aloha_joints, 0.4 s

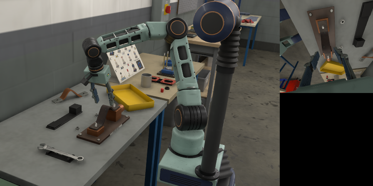R joints 55 30 84 106 -47 88 -52, 437 -37 153, -2 -37 -93, 100 5 -5, 61. Torso joints 252. Base. Camera -143 1113 704, 31 -88 -37, -93 -36 7
[0.960, 0.523, 1.466, 1.852, -0.828, 1.539, -0.915, 0.45, 0.252, 0.000, 0.000, 0.000]

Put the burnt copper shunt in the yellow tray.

[0.959, 0.512, 1.450, 1.858, -0.820, 1.522, -0.819, 0.45, 0.252, 0.000, 0.000, 0.000]
